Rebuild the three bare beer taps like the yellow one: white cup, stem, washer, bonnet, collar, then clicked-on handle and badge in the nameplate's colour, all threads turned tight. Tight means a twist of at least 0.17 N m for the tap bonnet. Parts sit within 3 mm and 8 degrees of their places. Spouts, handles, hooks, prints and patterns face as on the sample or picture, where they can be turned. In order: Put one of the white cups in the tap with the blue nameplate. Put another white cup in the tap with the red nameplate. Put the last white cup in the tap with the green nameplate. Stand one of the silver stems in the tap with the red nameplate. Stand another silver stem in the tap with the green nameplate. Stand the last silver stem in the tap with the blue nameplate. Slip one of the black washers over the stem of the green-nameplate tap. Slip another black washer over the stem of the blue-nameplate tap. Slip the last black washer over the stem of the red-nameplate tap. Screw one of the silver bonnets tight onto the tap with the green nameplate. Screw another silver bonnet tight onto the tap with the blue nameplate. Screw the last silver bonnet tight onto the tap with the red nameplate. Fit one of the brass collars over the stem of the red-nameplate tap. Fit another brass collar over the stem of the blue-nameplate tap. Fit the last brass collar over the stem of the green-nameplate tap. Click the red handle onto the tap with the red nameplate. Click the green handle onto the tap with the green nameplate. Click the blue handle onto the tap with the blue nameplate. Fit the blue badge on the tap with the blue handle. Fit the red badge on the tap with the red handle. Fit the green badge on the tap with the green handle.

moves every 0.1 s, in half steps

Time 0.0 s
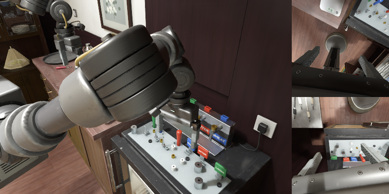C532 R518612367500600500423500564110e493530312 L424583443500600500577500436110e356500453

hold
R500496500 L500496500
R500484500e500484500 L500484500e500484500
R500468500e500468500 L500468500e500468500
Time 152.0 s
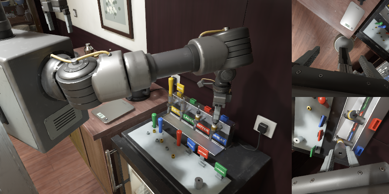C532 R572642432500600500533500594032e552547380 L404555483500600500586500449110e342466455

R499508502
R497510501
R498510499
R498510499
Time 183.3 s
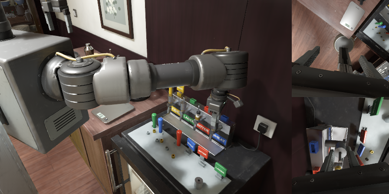C532 R572652432500600500442500418032e553561379 L404555483500600500586500449110e342467455

hold
R500500500500504500514
hold
hold
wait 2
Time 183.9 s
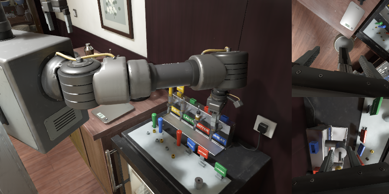C532 R572652432500600500441500419043e553561379 L404555483500600500586500449110e342467455

hold
R500496500
R498478499e503476499
R498456499e503460495
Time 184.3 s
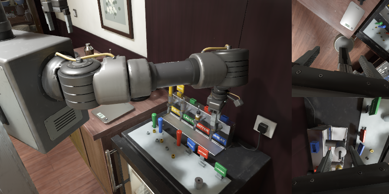C532 R572649432500600500441500420046e553559379 L404555483500600500586500449110e342467455

R495436493e502446485
R491430483500496500500e501438478 L498500499e500498500
R482436467500474500500e503442458
R475454451500448500500e504456445
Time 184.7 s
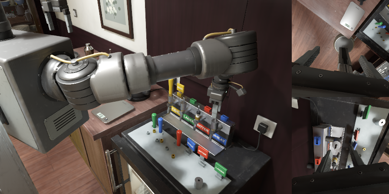C532 R569636427501600500451500413046e554547373 L404555483500600500586500449110e342467454

R470478439499428502500
R469490438499416502500
R470504439500410500500
R474510446500408500500
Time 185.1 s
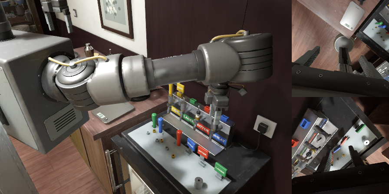C532 R563635414500600500510500400046e554545360 L404555483500600500586500449110e342467454

R474516453500408500500
R475520455500408500500
R477526456500410500500
R479528460499410502500
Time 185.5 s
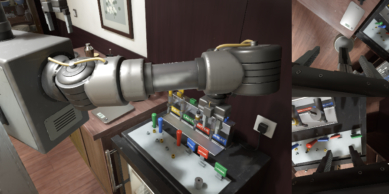C532 R558639405500600500569500428046e554548350 L404555483500600500586500449110e342467454

R483530462500408500500
R483532465500408500500
R482536467500408500500e497512477
R482538467500408500500e497518477
